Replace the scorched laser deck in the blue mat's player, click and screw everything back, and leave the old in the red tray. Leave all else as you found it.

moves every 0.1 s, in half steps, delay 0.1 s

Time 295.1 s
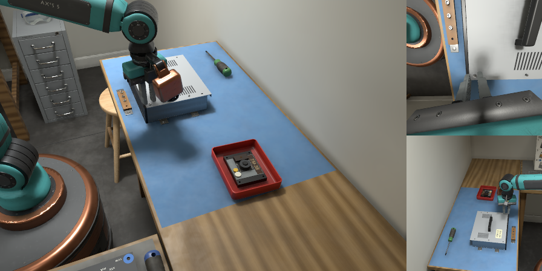C543 R460643439500600500582500557016

R398496588500484500500
R401504586500484500500
R417514570500486500500
R445538544
R472566523
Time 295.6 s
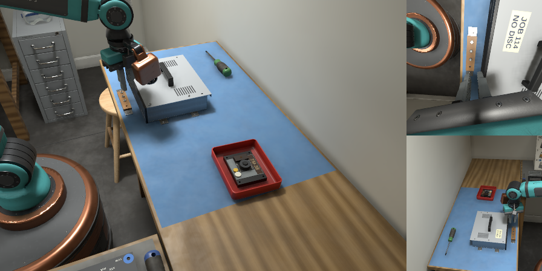C543 R444643454500600499576500565016

R489576508
R497568502
R497544500
R497526500
hold
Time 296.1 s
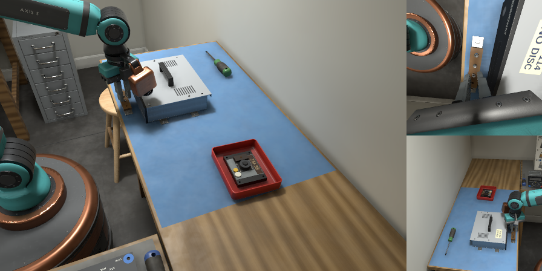C543 R439656458500600499575500567016

hold
hold
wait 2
R499500498500500500484
hold
hold
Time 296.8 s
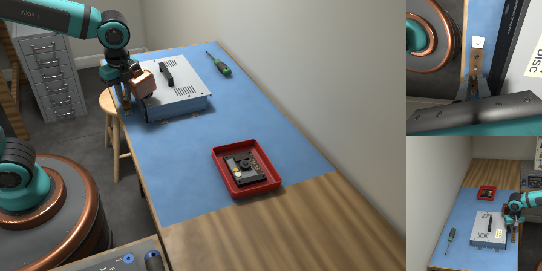C543 R439658458500600500575500567012

hold
R500496500
R500488500
R497476500500490500500
R497458500502466499500
R497444500502434499500
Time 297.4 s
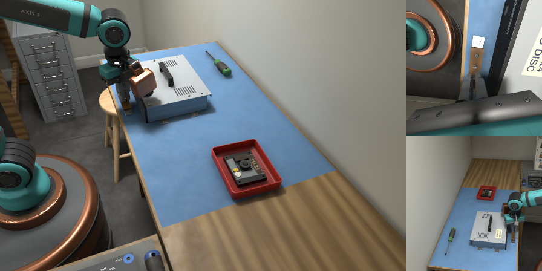C543 R439656458500600500573500569008

R500428500500402500500
R503424498500382500500
R516430496500374500500
R533446488501372502500
R560468481500372500500
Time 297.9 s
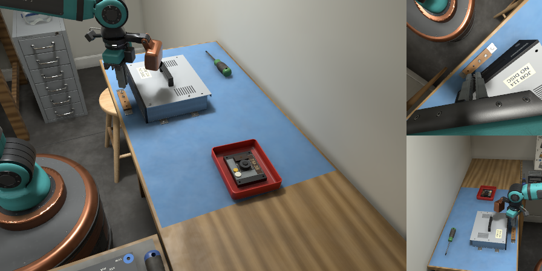C543 R440642458500600500507500600008

R580486474500370500500
R592496471500370500500
R594498470500370500500
R595498471500372500500
R595498474500372500500
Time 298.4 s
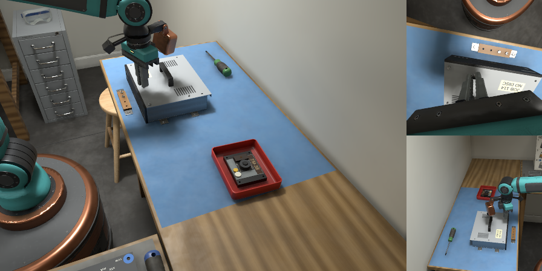C543 R458639452500600500423500564008

R596500480500370500500
R598498489500366500500
R599498498500364500500
R598498506499364498500
R598498513499366498500
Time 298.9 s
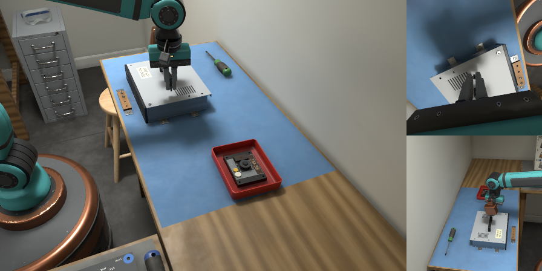C543 R478639450499600500404499473008

R596498517502366499500
R589502517500368500500
R576506517500372500500
R550514511499396498500
R525518507499426498500
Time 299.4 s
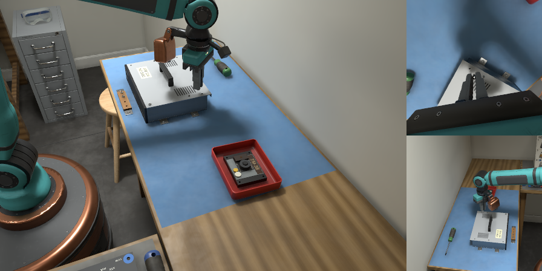C543 R498640453500600500467500405008

R507514503500460500500
R498506501500482500500
R498502501
hold
hold
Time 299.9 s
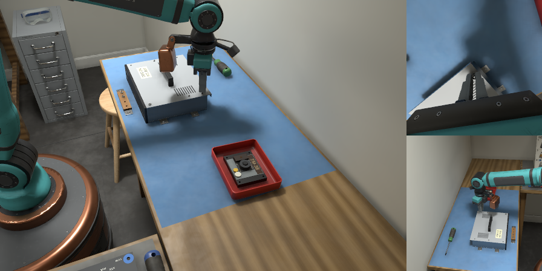C543 R500643453500600500492500400008

hold
hold
hold
R496496501
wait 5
R497500500
R496504501
R496508501
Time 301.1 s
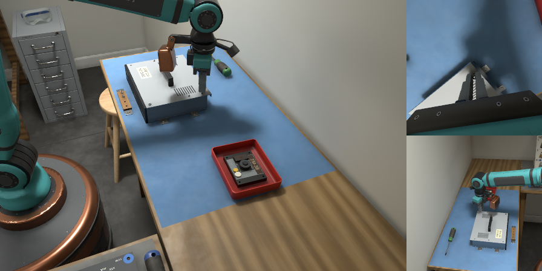C543 R500643453500600500492500400008

R498510501
R498512501
R498498501
hold
hold
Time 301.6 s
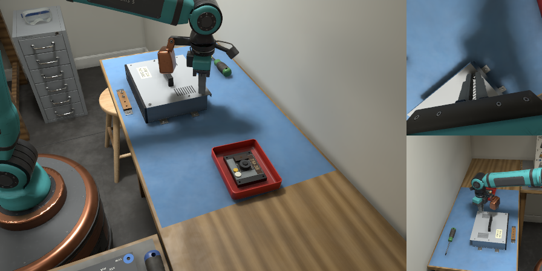C543 R499644453500600500492500400008

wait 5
R498498501
hold
R498500501
R497500502
hold
R496500501
hold
hold
R496500498
hold
hold
R499498498
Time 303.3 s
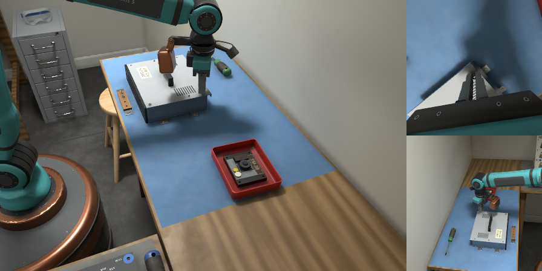C543 R499644453500600500492500400008

hold
R500500500
hold
hold
R498498504
R497498502
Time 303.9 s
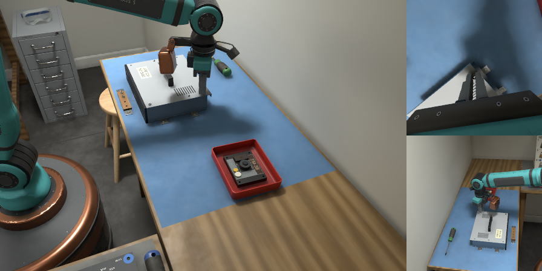C543 R500644453500600500492500400008

hold
hold
R496498501
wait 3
R497502500
R497504500
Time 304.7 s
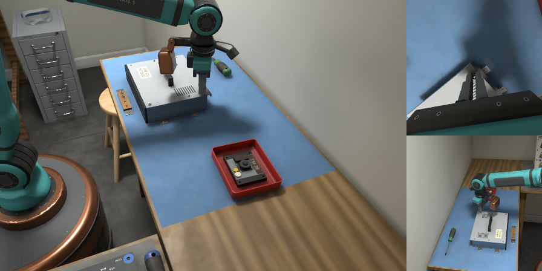C543 R500645453500600500492500400008

hold
hold
R497498500
hold
hold
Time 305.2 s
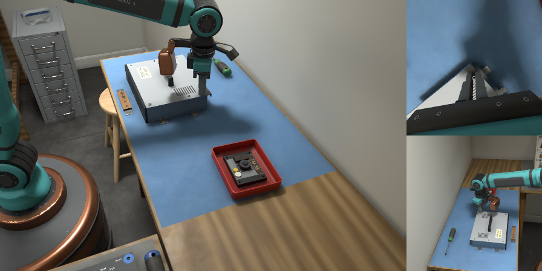C543 R500646453500600500492500400008

R496498501500500500510
R496498501500500500507
hold
hold
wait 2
R498496501500546500485
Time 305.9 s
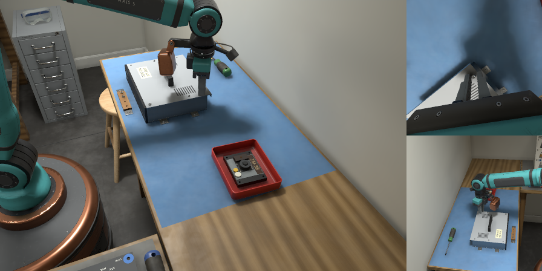C543 R499646453500600500492500400015

R498496501500592500500
R498496501499630498500
R497496500499640498500
R497496500500642500500
R497496500502644499500
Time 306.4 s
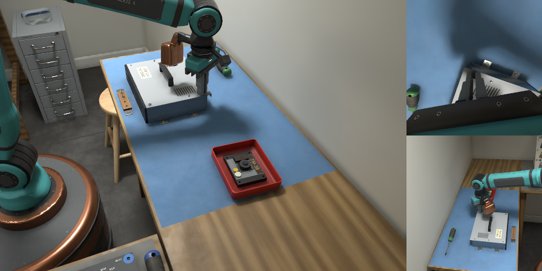C543 R499646454500600499436500423008

R497496500500644500500
R497496500500644500500
R496496498500642500500
R496496498500642500500
R496496498499642498500
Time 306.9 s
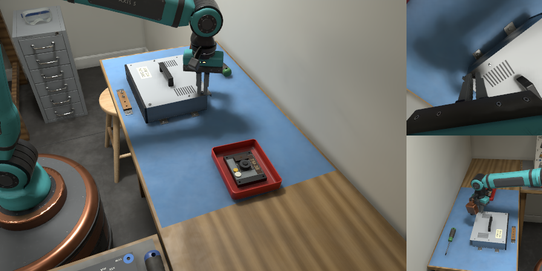C543 R500646454500600500402500518008

R496498498500644500500
R494496499500644500500
R494496499498644501500
R494496499498642501500
R494496499498642501500
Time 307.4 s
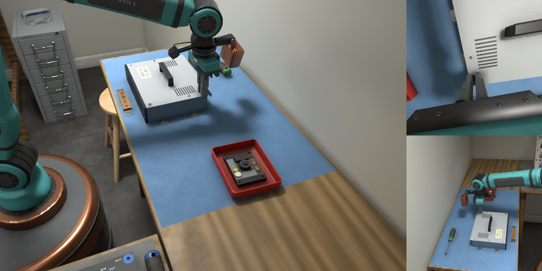C543 R500646453500600501466499594008

R494496499498642501500
R494496499498644501500
R494496502500644503500
R494496502501644502500
R494496502501642502500
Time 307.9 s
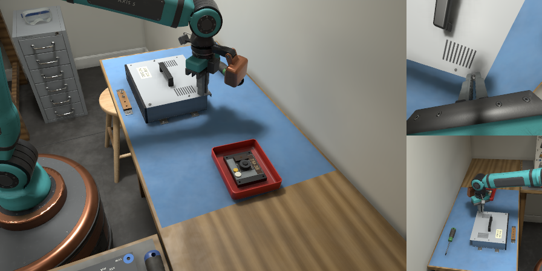C543 R500646453500600500564500576008

R494496502500642500500
R496496501501642502500
R497496502501642502500
R497496502501644502500
R497496502501644502500
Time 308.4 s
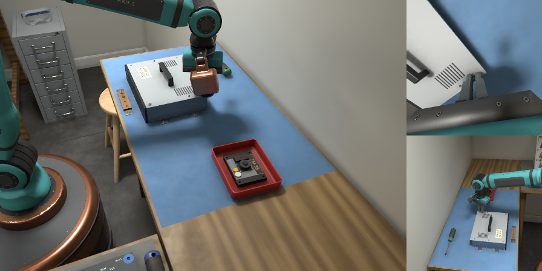C543 R500646453501600500599499483008

R497496502501644502500
R497496502500634500500
R497496502500596500500
hold
R498496501
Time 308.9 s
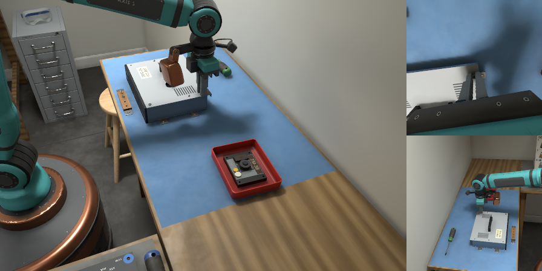C543 R499646453500600500540500409008

R498496501500504500500
hold
hold
hold
R498496501500452500510
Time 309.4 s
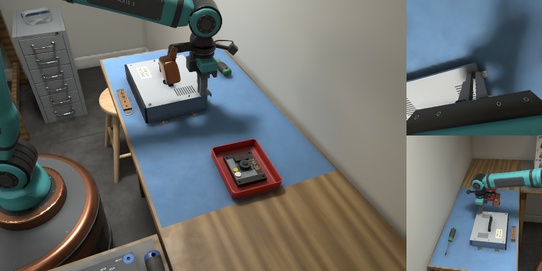C543 R499646453500600500533500406008

R498496501500406500507
R498494501500370500500
R498496501500360500500
R497496500500358500500
R497496500500356500500
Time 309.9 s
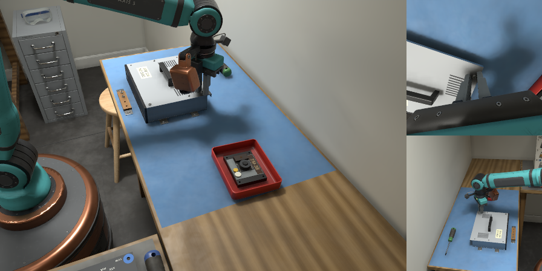C543 R500645453500600500587500451015

R497496500500356500500
R497496502502356499500
R497498502502358499500
R496498501502358499500
R497498500499358498500
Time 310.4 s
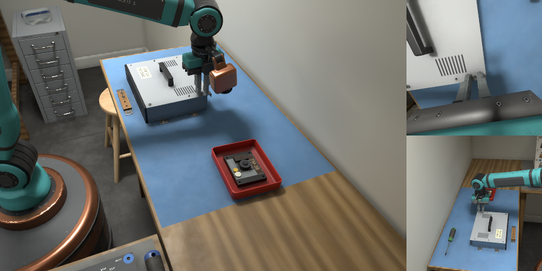C543 R499645454499600501586500551015

R497496500499356498500
R498496501499356498500
R498496501500356500500
R498498501500358500500
R497498500500358500500
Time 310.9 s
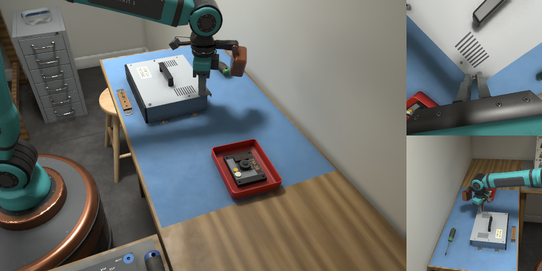C543 R499645453500600499498501600015

R497498500500358500500
R497496500501356502500
R497496500501356502500
R498498501501356502500
R498498501502358499500
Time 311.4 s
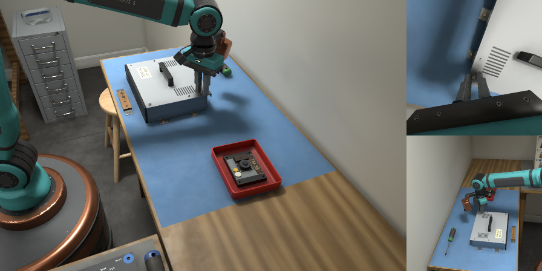C543 R499645453500600500412500548015

R498498501500358500500
R497496500500358500500
R497496500500358500500
R498498501500356500500
R498498501500356500500
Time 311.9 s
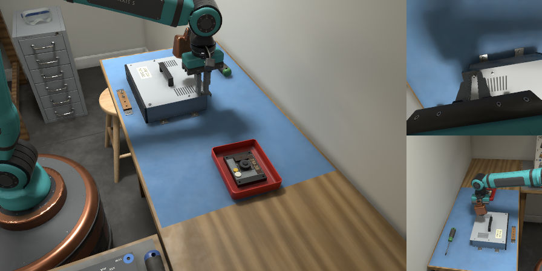C543 R499645453500600500414500449015

R498500501500356500500
R497500500500366500500
R497500500500404500500
hold
hold
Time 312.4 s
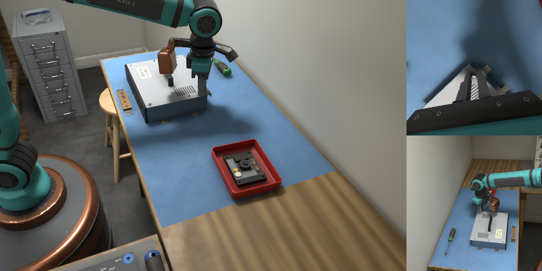C543 R499646453500600501489501401015

hold
hold
R498496501500546500485
R498496501500592500500
R497496500500630500500
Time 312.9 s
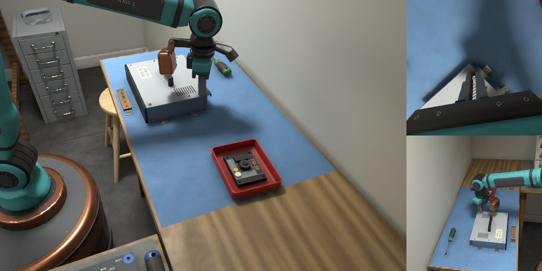C543 R499646453500600500480500402008

R497496500500640500500
R497496500500642500500
R497496500500644500500
R497496500500644500500
R497496500500644500500
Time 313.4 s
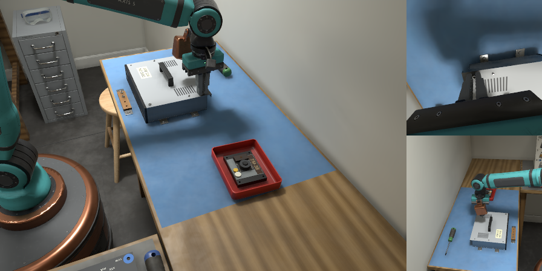C543 R500646453500600500406500466008

R497496500500642500500
R497496500500642500500
R496496501500642500500
R496496501500644500500
R496496501500644500500
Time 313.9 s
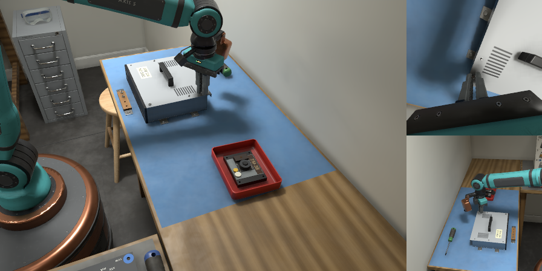C543 R500646453500600500423500564008

R496496501500644500500
R496496501500642500500
R496496501500642500500
R496496501500642500500
R496496501500644500500
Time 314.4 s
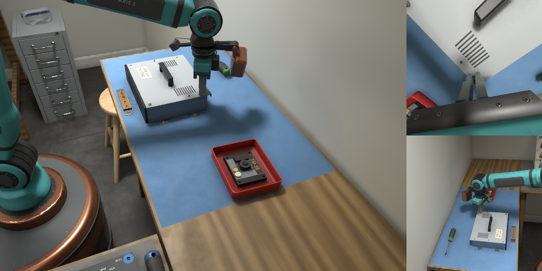C543 R500646453500600500517500599008

R496496501500644500500
R496496501501642502500
R496496501501642502500
R496496501501642502500
R496496501500644503500
